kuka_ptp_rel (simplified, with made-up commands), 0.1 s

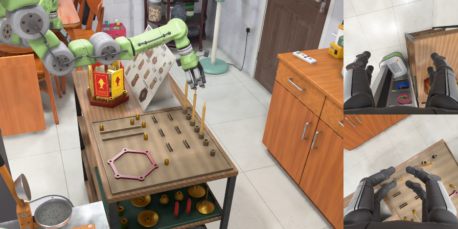R joints 4 26 52 22 134 98 -80, 709 -314 221, 30 -30 -91, -70 -71 0, 22, tips 18 -19 147, 18 19 147, -18 18 146, -18 -18 146. L joints 43 -17 66 64 119 150 -132, 373 467 169, 0 0 -100, 89 -46 0, 126, tips 18 74 147, 18 -74 147, -18 -74 147, -18 74 147. Torso joints 833. Base. Camera -231 -1422 1028, 49 67 -56, 82 -56 4

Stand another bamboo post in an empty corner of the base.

R: PTP_REL {A1 0.07, A2 0.03, A3 -0.19, A4 0.01, A5 0.12, A6 -0.22, A7 0.07}
R: GRIP(22.8)
